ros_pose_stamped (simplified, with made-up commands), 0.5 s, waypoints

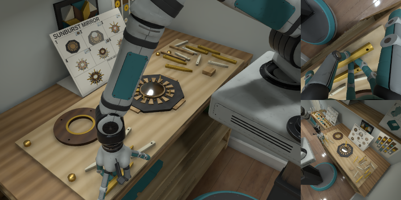R 333 407 29, -1 0 -100, 99 13 -1, 19, tips 0 -16 149, 113 -37 129, 11 15 148, -11 15 148, -113 -37 129. Base. Camera -91 704 743, 54 -57 -62, -72 -69 1
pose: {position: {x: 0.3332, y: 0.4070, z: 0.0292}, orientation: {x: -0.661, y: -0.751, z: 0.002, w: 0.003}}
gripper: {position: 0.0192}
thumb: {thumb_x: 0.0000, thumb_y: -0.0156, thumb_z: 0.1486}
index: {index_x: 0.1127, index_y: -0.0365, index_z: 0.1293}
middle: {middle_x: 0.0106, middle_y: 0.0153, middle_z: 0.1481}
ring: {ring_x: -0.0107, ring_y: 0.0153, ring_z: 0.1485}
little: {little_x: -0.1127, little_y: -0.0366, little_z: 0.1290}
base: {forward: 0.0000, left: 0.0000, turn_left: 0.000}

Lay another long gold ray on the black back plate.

pose: {position: {x: 0.3472, y: 0.3745, z: 0.0638}, orientation: {x: -0.774, y: -0.633, z: -0.001, w: 0.003}}
gripper: {position: 0.0046}
thumb: {thumb_x: 0.0000, thumb_y: -0.0124, thumb_z: 0.1469}
index: {index_x: 0.1124, index_y: -0.0366, index_z: 0.1296}
middle: {middle_x: 0.0099, middle_y: 0.0138, middle_z: 0.1470}
ring: {ring_x: -0.0102, ring_y: 0.0134, ring_z: 0.1473}
little: {little_x: -0.1129, little_y: -0.0362, little_z: 0.1290}
